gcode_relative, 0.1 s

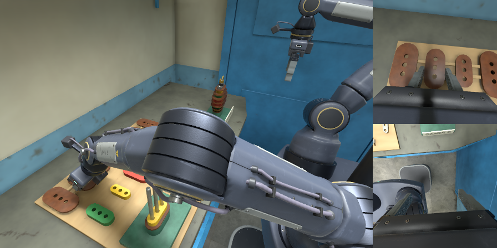R 199 -320 288, 0 0 -100, 0 -100 0, 110. L 706 260 36, 59 0 -81, 0 -100 0, 49. Base. Camera 250 502 534, 34 -76 -56, -91 -42 2

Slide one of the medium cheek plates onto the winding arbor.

T2 G91 G1 X-5.3 Y-0.3 Z10.0 A0.0 B0.0 C2.6 S39.5
